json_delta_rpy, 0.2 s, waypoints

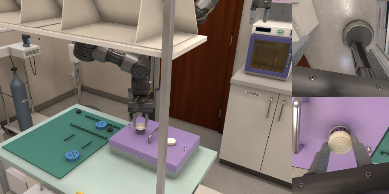R 424 -383 113, 0 0 -100, -59 -81 0, 42. L 400 412 511, 0 0 -100, 0 -100 0, 110. Base. Camera 1314 -957 760, -75 50 -43, 55 83 1

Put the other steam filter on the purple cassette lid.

{"right": {"position": {"x": 0.1, "y": 0.0, "z": -5.1}, "rotation": {"roll": 0.0, "pitch": -0.1, "yaw": 0.0}, "grip": 0.30}, "left": {"position": {"x": -0.3, "y": -0.4, "z": 0.2}}, "base": {"forward": 0.1, "left": -0.1, "turn_left": 0.0}}
